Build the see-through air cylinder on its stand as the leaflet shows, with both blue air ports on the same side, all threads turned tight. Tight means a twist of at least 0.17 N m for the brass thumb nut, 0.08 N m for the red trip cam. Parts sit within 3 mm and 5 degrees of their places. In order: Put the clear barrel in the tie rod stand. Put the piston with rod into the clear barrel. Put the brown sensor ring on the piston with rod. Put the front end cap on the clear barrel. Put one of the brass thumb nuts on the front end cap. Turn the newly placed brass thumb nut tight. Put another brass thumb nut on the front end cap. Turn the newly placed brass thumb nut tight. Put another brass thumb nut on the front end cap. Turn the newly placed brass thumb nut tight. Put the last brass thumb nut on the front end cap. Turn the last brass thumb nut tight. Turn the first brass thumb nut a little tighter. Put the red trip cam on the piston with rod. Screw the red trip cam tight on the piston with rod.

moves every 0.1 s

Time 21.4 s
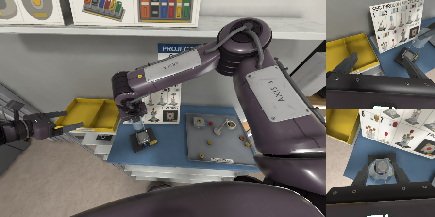C550 R465618333486593534592500539056e543526313 L401601321543557570585500448110e375552196

R503499499
R503499499
hold
hold
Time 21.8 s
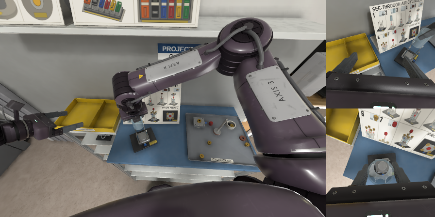C550 R465618333486593534592500539056e544526313 L401601321543557570585500448110e375552196

hold
R503503496
R505507494
R504512496
R502517498
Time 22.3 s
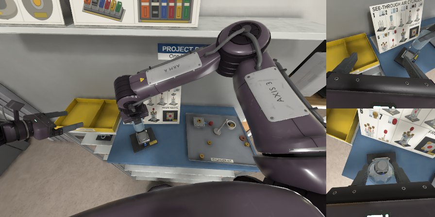C550 R466622332486593534592499539056e544527314 L401601321543557570585500448110e375552196

R501523499
R501528499
R501530499
R502530499
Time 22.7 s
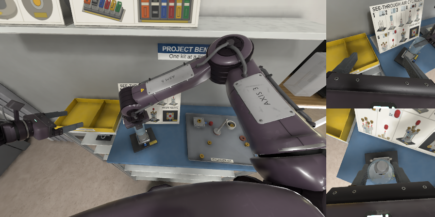C550 R466634332486593534592499539056e541534315 L401601321543557570585500448110e375552196

R502530499
R502529499e491516501
R501523498
R501516499
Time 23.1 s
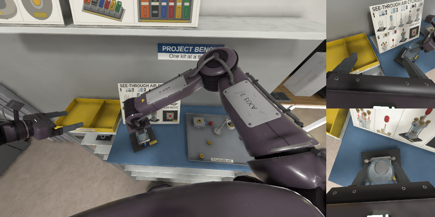C550 R466646332486593534592499539056e538541316 L401601321543557570585500448110e375552196

R501511499
R501507499
R502506499
R502505499
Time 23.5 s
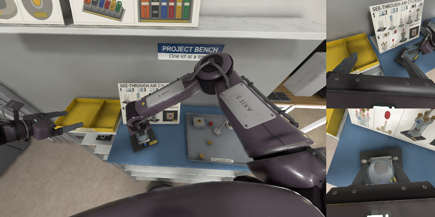C550 R466651332486593534592499539056e537544316 L401601321543557570585500448110e375552196

R501503499
hold
hold
R501499500
hold
